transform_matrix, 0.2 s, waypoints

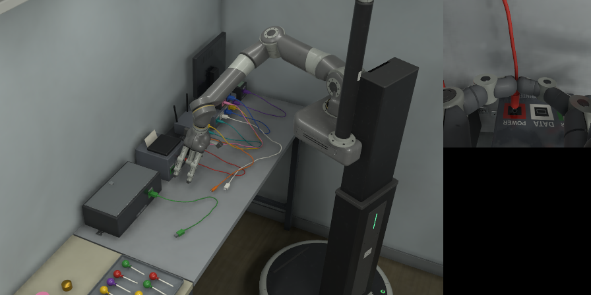R 503 337 45, 13 5 -99, -38 93 0, 0, tips 0 -12 158, 30 106 170, 0 8 161, -30 106 171. Base. Camera -971 1521 1523, 60 -54 -60, -66 -75 1
matrix: -0.916 -0.379 0.133 0.503 -0.375 0.925 0.055 0.337 -0.144 0.000 -0.990 0.045; gripper: 0.000; thumb: 0.000 -0.012 0.158; index: 0.030 0.106 0.170; middle: 0.000 0.008 0.161; ring: -0.030 0.106 0.171
base: 0.000 0.000 0.000

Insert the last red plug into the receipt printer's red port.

matrix: -0.916 -0.381 0.123 0.506 -0.376 0.925 0.056 0.338 -0.136 0.005 -0.991 0.045; thumb: 0.000 -0.009 0.156; index: 0.030 0.107 0.170; middle: 0.000 0.002 0.157; ring: -0.030 0.107 0.170
